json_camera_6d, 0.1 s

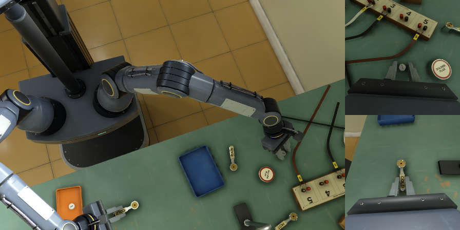R -176 324 1039, 57 -3 82, 42 87 -26, 14. L 395 132 1102, 45 64 63, -69 69 -21, 29. Base. Camera 1109, 0 -29 -96
{"right": {"position": [-0.176, 0.324, 1.039], "rotation": [0.709, -0.494, -0.503, 0.421, 0.869, -0.260], "gripper": 0.014}, "left": {"position": [0.395, 0.132, 1.102], "rotation": [0.570, 0.341, -0.748, -0.690, 0.693, -0.210], "gripper": 0.029}, "base": [0.000, 0.000, 0.000]}

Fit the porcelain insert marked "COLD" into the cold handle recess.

{"right": {"position": [-0.176, 0.324, 1.039], "rotation": [0.709, -0.494, -0.504, 0.421, 0.869, -0.259], "gripper": 0.000}, "left": {"position": [0.396, 0.132, 1.102], "rotation": [0.574, 0.337, -0.746, -0.685, 0.697, -0.212], "gripper": 0.026}, "base": [0.000, 0.000, 0.000]}
